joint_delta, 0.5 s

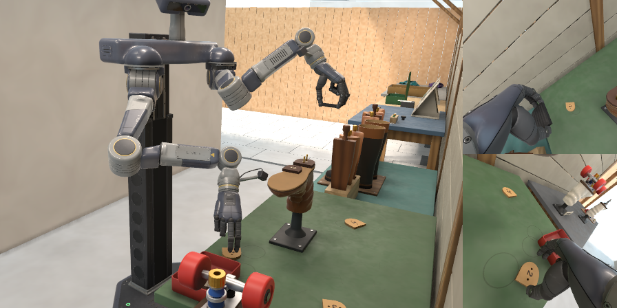R joints 52 53 -98 91 16 -89 98, 504 -278 48, 1 -1 -100, 61 -79 1, 65, tips 15 7 125, 24 87 126, 6 87 126, -10 40 66, -21 39 60. L joints -41 88 51 86 -63 -95 -26, 578 168 405, 1 0 -100, -99 -12 -1, 45, tips 16 -17 124, 24 -77 125, 6 -77 125, -10 -43 56, -22 -42 51. Torso joints 578. Base. Camera 1061 -1119 599, -54 79 -28, 82 57 4

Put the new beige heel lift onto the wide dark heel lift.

R504481484479480525506500t500500500i500500500m500500500r500500500l500500500 L500500500500500500500485t504458486i498523494m499521494r500500500l500500500 B500500500
